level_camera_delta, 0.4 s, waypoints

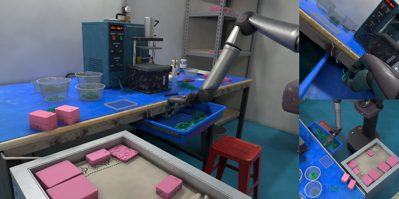R 115 395 1083, -31 91 26, -69 -41 59, 0, tips 15 36 125, 16 57 126, 6 44 68, -10 41 60, -22 41 55. Camera 466, 1 28 96, 100 -4 0

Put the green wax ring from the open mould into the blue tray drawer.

R506574515493501491500t500507498i501494498m500500500r500500500l500500500
